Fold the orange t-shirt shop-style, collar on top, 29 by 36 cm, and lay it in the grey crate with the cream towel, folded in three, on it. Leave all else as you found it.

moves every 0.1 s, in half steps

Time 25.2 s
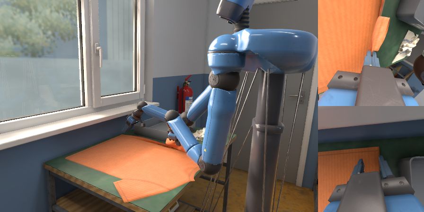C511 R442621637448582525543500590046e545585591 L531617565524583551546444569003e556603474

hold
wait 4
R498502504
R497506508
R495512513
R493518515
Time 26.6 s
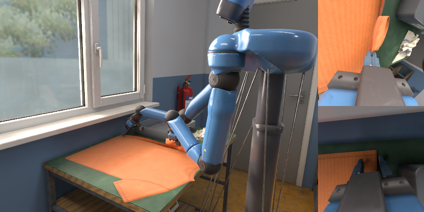C511 R439630643449582525543499590046e541582594 L531617565524583551546444569003e556603474

R496510500
R500504500
hold
hold
R500504500
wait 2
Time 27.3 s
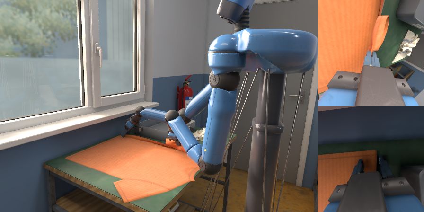C511 R439631643448582525543500590046e541581594 L531617565524583551546444569003e556603474

hold
hold
hold
R500504500500500500500
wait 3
R500504496500500500460
R495504490500500500460
R490502483500500498460
R490502481500500498460
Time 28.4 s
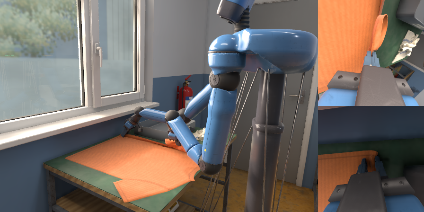C511 R437631640449582525543500590019e540581593 L531617565524583551546444569003e556603474

R490502483
R493502489
hold
R500502498
hold
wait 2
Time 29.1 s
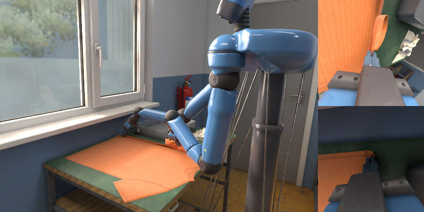C511 R436631638449582525543500590003e540581592 L531617565524583551546444569003e556603474

R500496498 L497500494
R497488494 L493500487502500498500
R493480489 L486500477504500498500
R490472483 L483500469504500498500
R488470477502500500500 L480500464506500497500
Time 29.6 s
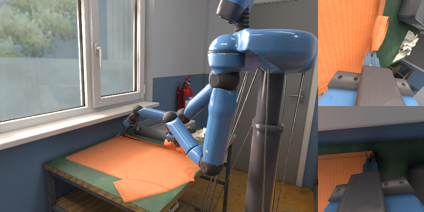C511 R435627636449582525543500590003e539581591 L528617561525581553545442568003e557603471

R485472473506502499500 L476502460506500497500
R483478469508506499500 L476502458506500497500
R480482464508506499500 L476504456506500497500
R478486462510506497500 L476508456506500495500
R478492462510508497500 L476510458506502495500
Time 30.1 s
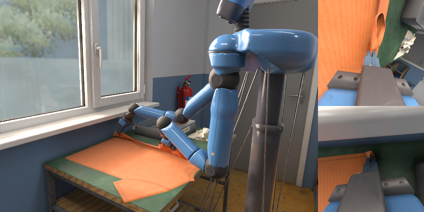C511 R430622627451581533547493588003e535579585 L522618549527577557543437565003e561604466

R478500462510508497500 L476514458506502497500
R478504464512508497500 L476518460506500497500
R479506466512508499500 L478520462506500495500
R481510466512506499500 L478520462506500495500
R481514472510506497500 L481520468506500497500
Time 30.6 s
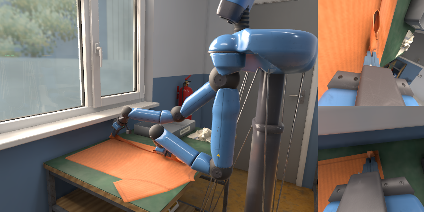C511 R424623617456578544553483583003e529574578 L515623538531573562541432560003e564604464

R486514477508508499500 L485520473504500498500
R490510483506506499500 L488514481502500498500
R493508489506502499500 L493510487502500498500
R495504494
L500502498
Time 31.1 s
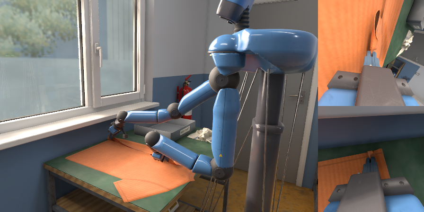C511 R421626613458576551556478580003e524569575 L512627533532570564540429558003e565604464

hold
hold
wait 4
R502500500500502500540 L500498500500500500533
R502500500500502500540
R500500500500500500540
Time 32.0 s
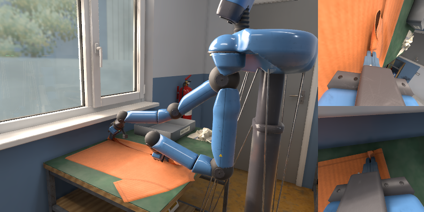C511 R421626613459576551557478579003e524569575 L512626533532571563540429559008e565604464

R500498500500500500540
R500498500500500500538
hold
hold
hold
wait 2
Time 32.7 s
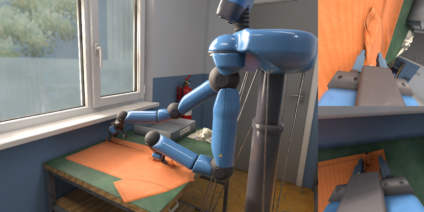C511 R421626613459576551557478579044e524569575 L512626533532570563540429559036e565604464

R500500498 L500500498500500502500
R495498492498498500500 L498498496500500504500
R490494485494496503500 L495494490501500508500
R490490477490494505500 L490490485501500512500
R491484469488492505500 L484488479502500516500
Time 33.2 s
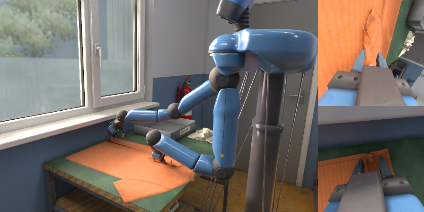C511 R419625609455577545554484582044e524569575 L510625530526572564545432558036e566604464

R497472464488490505500 L479484474500498520500
R504462461488490503500 L477480472498498522500
R514454460488492503500 L473478472496496524500
R522454462488492503500 L471478473494494523500
R531462463490492501500 L467476475494494523500
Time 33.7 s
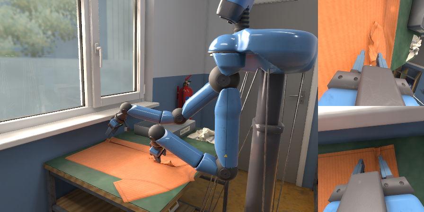C511 R423614598449580532547495588044e531577573 L503619523508578562556445562036e569603463

R535472464492492501500 L466476477494496523500
R535480466492492501500 L468478479494496519500
R531486471494494501500 L472480483495496515500
R524490480496496500500 L479484488497496512500
R517496488 L487490493497498508500
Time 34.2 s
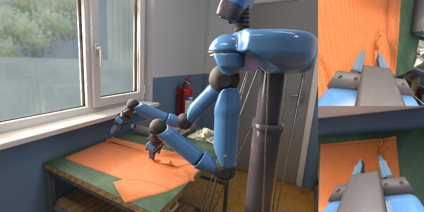C511 R431609591447581525542500591044e538584571 L495614518494580559561456566036e568603464

R510498495
L498498500
hold
L500500500
R502500498500500500466 L500500498500500500509
R510500497498500498500 L496498496500498502500
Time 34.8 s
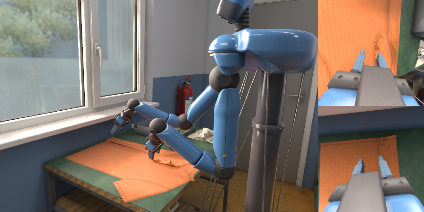C511 R432609590447581525542500591044e539584571 L495614518493581559562457566036e567603464

R522500494 L491496493
R535500493498500498500 L485494487498498502500
R545500488498500496500 L478492482496496504500
R555502485495500494500 L474490478495496507500
R561504482495498494500 L472490477495496507500
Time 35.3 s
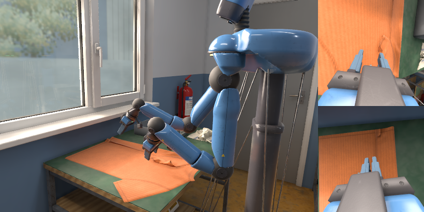C511 R442609587449583522542501591010e546589570 L490612514488582557561461569045e564604465

R563506482495498494500 L470490477497496506500
R562506480495500492500 L470490477497494506500
R560506480495500492500 L470490477495494507500
R558506480495500494500 L470490477495496507500
R558506478495500494500 L470490477495496507500
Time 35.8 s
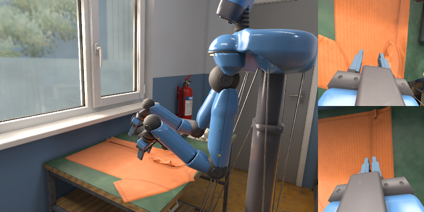C511 R459611582454587518541503591010e558596569 L481610507481583553560468573045e559604466

R558508476493500493500 L470490479497494506500
R558508474493500493500 L470490477497494506500
R558508472495500494500 L470490477495496507500
R557508470495500494500 L468490477495496509500
R557508470495500492500 L468492477495494507500
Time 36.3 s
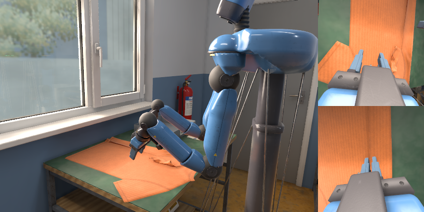C511 R475613574458590514541505591010e569600568 L473607501473583548559475577045e554603467

R557508470495500492500 L470492477495494507500
R557510470493502493500 L468492477497496506500
R557512470493502493500 L468492477497496506500
R557514468495502494500 L468490477495494507500
R557514468495502494500 L468492477495494507500
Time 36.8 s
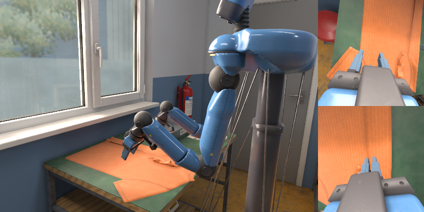C511 R491616566464593510543507590010e581603567 L464605495466584543556481580045e548603466

R557514468493500493500 L470492477495496509500
R555516469493500493500 L470492479497496508500
R553516469495502492500 L468494479497494506500
R553516467495502492500 L468494477496496504500
R553518467493500495500 L468492477496496504500
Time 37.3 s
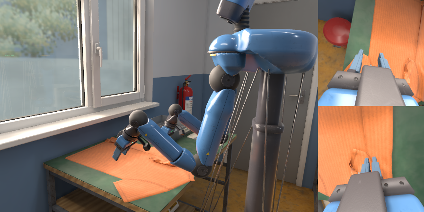C511 R506620557470595505545509589010e592604567 L455603488460583539554487583045e543602466

R551520465493500495500 L470494479
R548524461493500495500 L470494479496498502500
R546528453493500495500 L468494479496498502500
R537530448494500497500 L468492481498498502500
R519524452494498497500 L468494479498498502500
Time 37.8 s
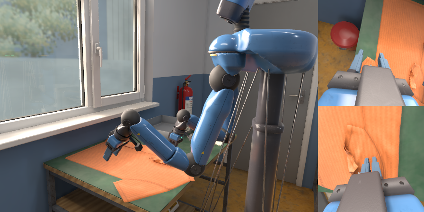C511 R519627545474597500545512588010e603603571 L446601483457583536552491585045e535600465

R500514454494498497500 L468494479496498504500
R481506450 L468496479496496502500
R469500445 L466494479498496502500
R464500443 L466494479498498502500
R464500443 L468494479498498502500
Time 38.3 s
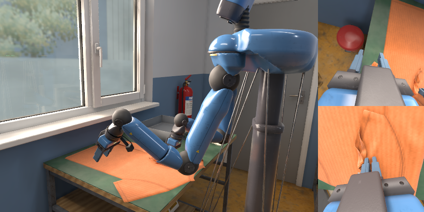C511 R514629531475597497545514588010e593604567 L437600477454583533551494586045e528598463

R467500445 L470496481498498502500
R467500447 L470496481496498504500
R467500449 L468494481
R467496453498498502500 L466494481498498502500
R462486459496494504500 L468496481498496502500
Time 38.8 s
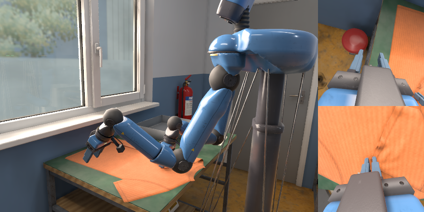C511 R504629516475597497544514589010e581602559 L428599471452582530549497587045e522595461

R457476466495492507500 L468496481
R457468476495494507500 L472496483496498502500
R464468485497496506500 L477496486
R473476491496496504500 L483498492498498502500
R481482494 L489498495
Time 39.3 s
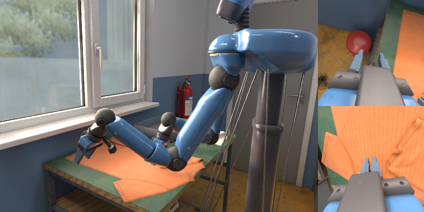C511 R494622510470595492539520590010e573600554 L420598467450582528548499588045e517592460

R492490499498498502500 L496498496
L500498498
hold
hold
B500502500
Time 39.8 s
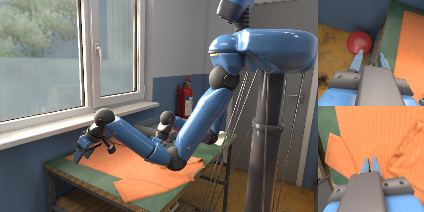C511 R493621510470595491538521590010e572600554 L420598467449582527547500588045e517592460

B501510502
B501522506
B502535509
B502543510
B503546511
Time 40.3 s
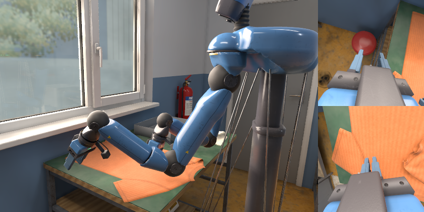C511 R488621495470595490535521591010e566600540 L416598450449582526545500589045e513592445

B502543511
B502535508
R503498506500500500500 B501522505
B501509503
R503498508
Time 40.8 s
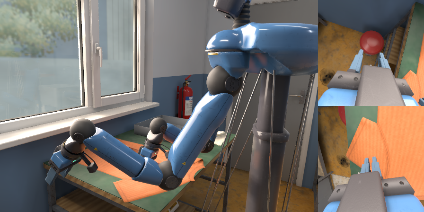C511 R482621476470595490533520592010e559599524 L411598429448582525543499590045e509592428

hold
hold
hold
hold
R497500494502502498540
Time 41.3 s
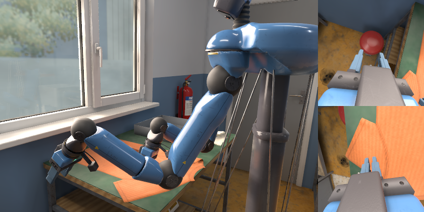C511 R482621476470595490533520592010e559599524 L412598430448582525543500590045e509592428

R493500493502504496540
R489500489501504494540
R484502483501506492540
R482506478503508490540
R480508476505510487540
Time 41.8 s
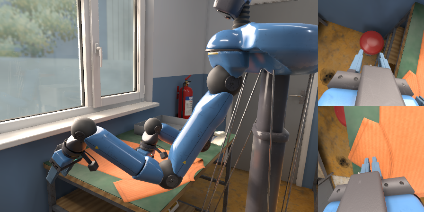C511 R479622473476597493539516591010e553596519 L412598430448582525543500590045e509592428

R478510476505510485540
R478510478503510486540
R480512480503510486528
R480514480503508488500
R480520480503506486500
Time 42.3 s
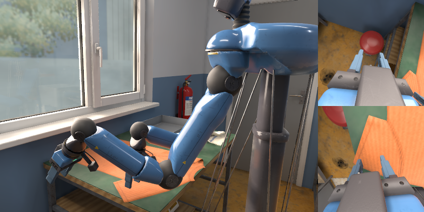C511 R473626466489599498549507587053e542589512 L412598430448582525543500590045e509592428

R480524480502504484500
R485526485503502488500
R493526493501502492500
R500522498
R500516500
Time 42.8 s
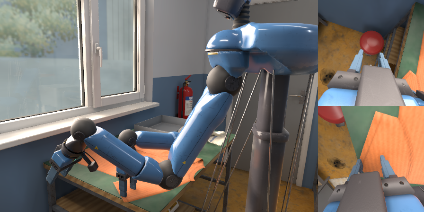C511 R469633463500600501551500586053e535584508 L411598430448582525543500590045e509592428

hold
hold
hold
R505504506500500498490
R507504511500500498490
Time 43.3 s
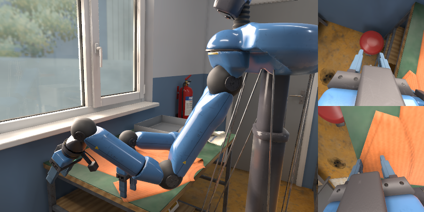C511 R469633463500600500551500586053e535584508 L412598430448582525543500590045e509592428

R512504519500500500490
R516504525
R514504523502498500490
R510504517502500500490
R505504510500500498490
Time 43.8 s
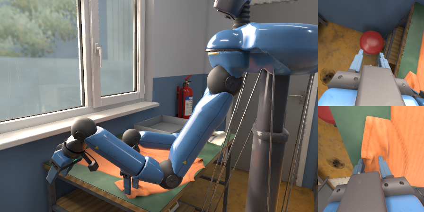C511 R472633468499600500551500586043e539588511 L412598430448582525543500590045e509592428

hold
R502504502502500500490
R502504502502500500490
R502504502500500500490
hold
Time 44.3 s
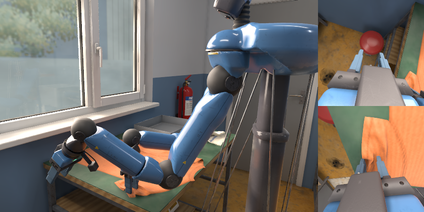C511 R472633468500600500551500586028e539588512 L412598430448582525543500590045e509592428

R502504502500500500490
R500504502500500498490
R500504500500500498491
R500504500502500500493
R502504500502500500495
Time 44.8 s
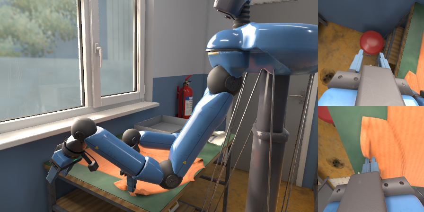C511 R472633468500600500551500586005e538588512 L412598430448582525543500590045e509592428

R502504502500500500500
R502504502
hold
R502502502
R505494506498500500490
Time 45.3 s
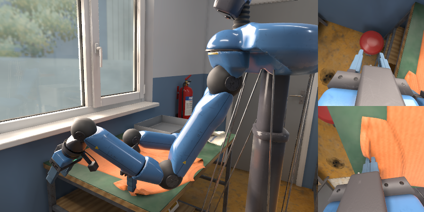C511 R473633469500600500551500586003e539588512 L412598430448582525543500590045e509592428

R507484509494500503500
R509470513490500505500
R512460519489500507500
R517460529487500511500
R519462534483500514500
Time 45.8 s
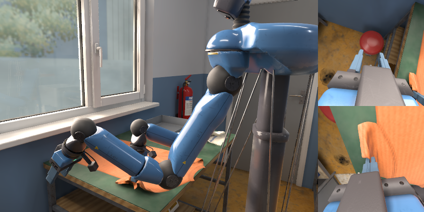C511 R476624474492599489551513585003e544593517 L412598430448582525543500590045e509592428

R522466538483498514500
R524472542483498514500
R526478544481500516500
R526484544481500516500
R526492544483498516500
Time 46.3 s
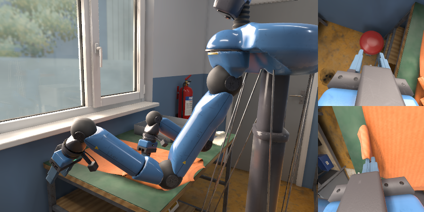C511 R483618486478594472546535582003e558600529 L412598430448582525543500590045e509592428

R526496544483498516500
R526498544481498516500
R526498544481498516500
R524498540483500514500
R521498534487500513500
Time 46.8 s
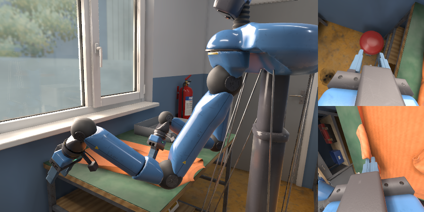C511 R490617498466584458539554575003e578604539 L412598430448582525543500590045e509592428

R515500527491498509500
R510500517493498507500
R505500508
hold
hold
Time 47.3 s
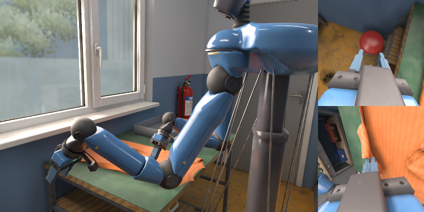C511 R492617501463581454536558573003e585604541 L412598430448582525543500590045e509592428

hold
hold
R500500496 B500499498
R501500492500498500500 B501499495
R503500488500496500500 B502499492
R502500484498496500500 B503499489
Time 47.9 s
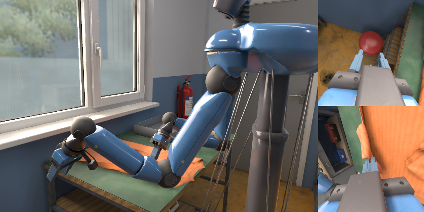C511 R492617501463581454536558573003e585604541 L410598434449582526544500590045e508592430

R504500478498494500500 B504499487
R505498473500494500500 B505499484
R505498471500492500500 B505499482
R505500469500492500500 B505499481
R507500467500492500500 B506498480
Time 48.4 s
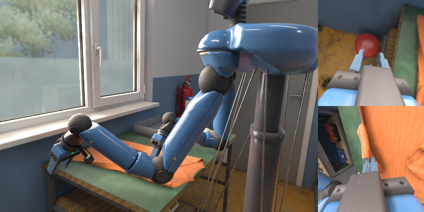C511 R492617500463581454536558573003e585604542 L405598447450582529550500587045e502592436

R507498465498490500500 B506498478
R505498465498490500500 B506498477
R507500465500490500500 B506498478
R507500465500492500500 B506498479
R507500465498492500500 B505499479
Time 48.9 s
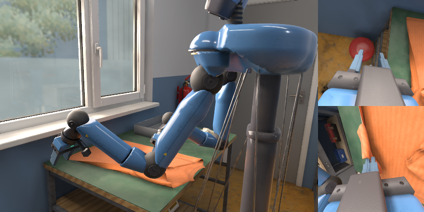C511 R492617501463581454536558573003e584604544 L400598464453582533557500582045e496592445

R507498467498492500500 B505499480
R505498471500492500500 B505498482
R504500476500494500500 B505498484
R504500480500494500500 B504499486
R504498482 B503499488
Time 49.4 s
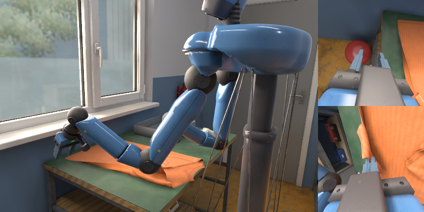C511 R492617501463581454536558573003e584604545 L397598478455582536562500578045e491592453

R503498486500496500500 B502499491
R503500492 B501500495
R502500496
hold
hold
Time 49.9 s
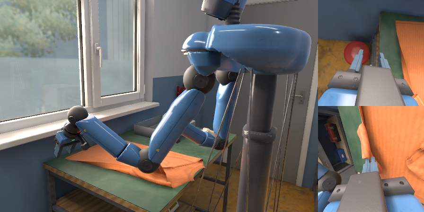C511 R492617501463581454536558573003e584604545 L396598480456582537563500577045e490592455

hold
hold
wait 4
L499502510
L498504520
L495508533500498500500
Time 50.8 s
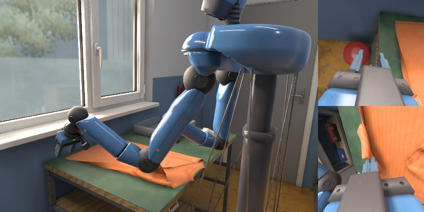C511 R492617501463581454536558573003e584604545 L396599482456582537563500577045e490592456

L492512543
L491516553500498500500
L490520561
L490522563500498500500
L490520561
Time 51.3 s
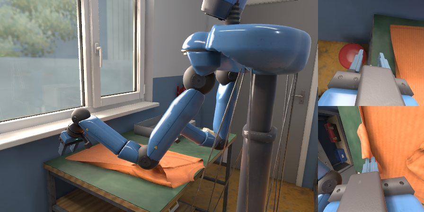C511 R492617501463581454536558573003e584604545 L393604497455582536562499579045e490591462

L488520561500498502500
L488522561500496502500
L488526561
L488526561500498500500
L488524561500498500500
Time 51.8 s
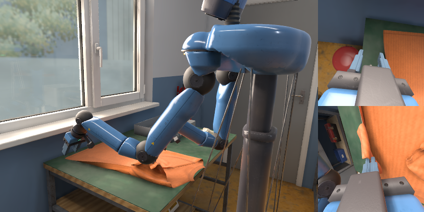C511 R492617501463581454536558573003e584604545 L390610514454582534560500580045e488589469

L488524561
L490526563
L490528565500498500500
L488528563
L485530558
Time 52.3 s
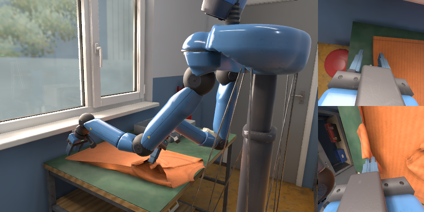C511 R492617501463581454536558573003e584604545 L387618532454582533559500581045e484584477

L483534550
L478538540500498502500
L475538529
L478536518
L487530509
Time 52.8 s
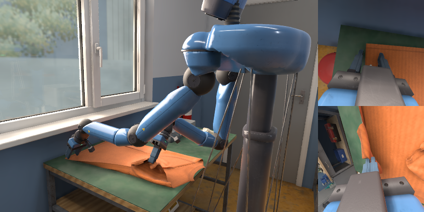C511 R492617501463581454536558573003e584604545 L381629542453582533558500582045e478576484

L494522503
L498512500
hold
hold
hold
